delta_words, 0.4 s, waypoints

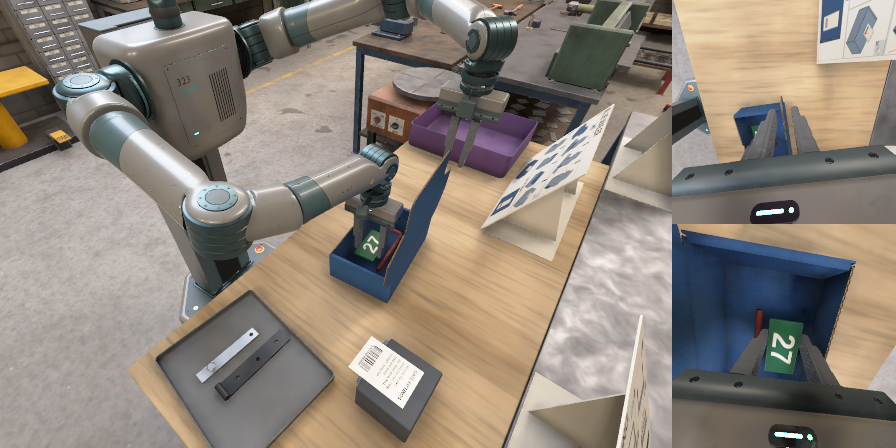R 84 663 588, 0 100 0, -85 0 52, 54. L 278 451 679, -1 100 1, 85 2 -53, 26. Base. Camera 694, 0 70 71, 100 1 0

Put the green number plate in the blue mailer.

R down 13 away 1 tipaway 0 close 10 L away 1 B500500500
